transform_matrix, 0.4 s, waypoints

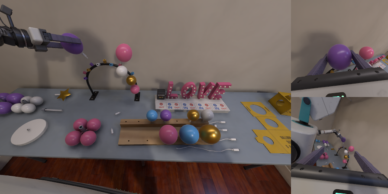R 241 -210 511, 40 91 -7, 90 -37 25, 128. L 657 485 429, 84 -41 -34, -28 -88 37, 91. Base. Head 9 45. Camera 150 13 599, 70 11 -71, 16 -99 0
right matrix: -0.200 0.895 0.398 0.241 0.161 -0.370 0.915 -0.210 0.966 0.247 -0.070 0.511; gripper: 0.128
left matrix: 0.457 -0.283 0.843 0.657 0.217 -0.884 -0.414 0.485 0.862 0.372 -0.343 0.429; gripper: 0.091
base: 0.000 0.000 0.000
head: 0.157 0.787

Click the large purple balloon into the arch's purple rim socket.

right matrix: -0.200 0.896 0.397 0.241 0.161 -0.370 0.915 -0.210 0.966 0.247 -0.070 0.510
left matrix: 0.452 -0.260 0.854 0.677 0.229 -0.891 -0.392 0.503 0.862 0.372 -0.343 0.395; gripper: 0.085
base: 0.000 0.000 0.001
